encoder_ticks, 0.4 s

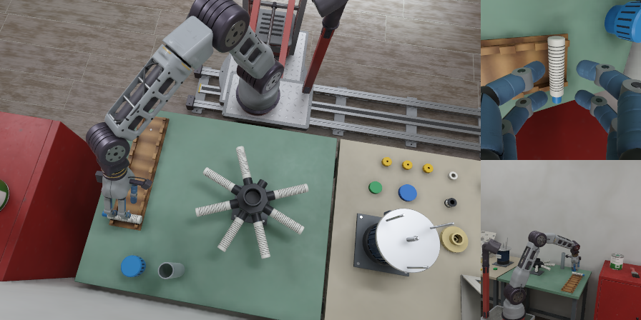R joints 34 18 92 16 49 -44, 855 -309 855, 42 -4 -91, 91 4 42, 31, tips 19 -23 146, 18 24 146, -18 24 147, -18 -24 147. Torso joints 99. Base. Camera 963 47 1804, -30 -5 -95, -17 99 0
2435,2250,3092,2226,2609,1551,31,19,-23,146,18,24,146,-18,24,147,-18,-24,147,99,0,0,2048

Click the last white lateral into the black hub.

2443,2296,3045,2227,2657,1562,32,19,-23,146,18,24,147,-18,24,147,-18,-23,147,99,0,0,2048
